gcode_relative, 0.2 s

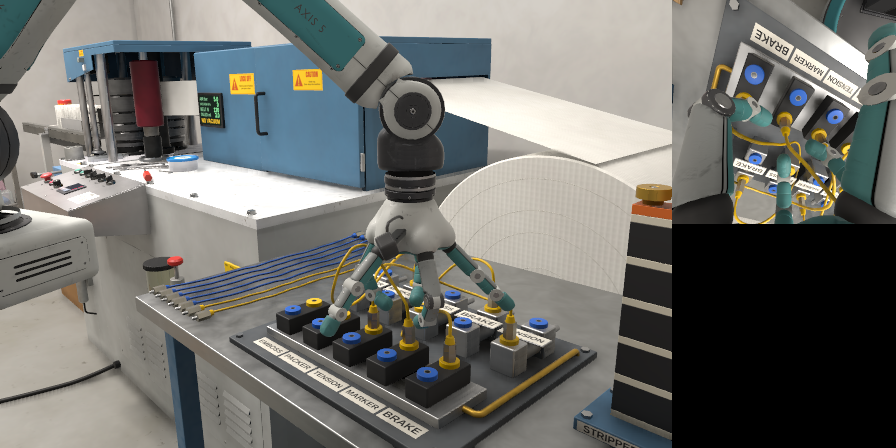R 317 -488 895, 0 0 -100, 70 72 0, 52, tips 0 -35 135, 112 -36 129, 20 27 134, -20 27 135, -113 -37 129. Base. Camera -289 -756 1189, 82 50 -26, 51 -86 -3

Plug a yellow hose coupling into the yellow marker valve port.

G91 G1 X0.3 Y0.5 Z9.4
